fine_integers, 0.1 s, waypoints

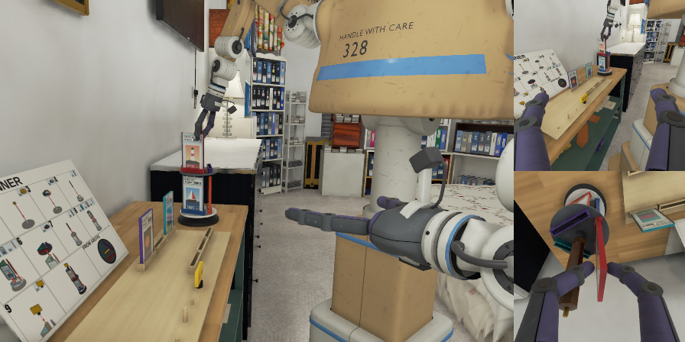R 127 -642 1113, 21 -26 -94, 85 52 5, 13, tips 0 -14 145, 0 16 146. L 381 135 1091, -26 -96 -7, -97 26 1, 126, tips 0 75 146, 0 -74 147. Base. Camera 769 410 1223, -64 -75 -18, -76 64 3
12670,-64157,111305,13872,24541,-1762,1325,0,-1434,14525,0,1551,14640,38140,13526,109108,10645,-13717,9723,12610,0,7457,14601,0,-7409,14653,0,0,0

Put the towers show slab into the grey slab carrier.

12660,-64126,111329,13814,24456,-1869,2138,0,-1832,14528,0,1963,14652,38211,13554,109078,10635,-13718,9737,12610,0,7458,14600,0,-7410,14652,-21,10,-8
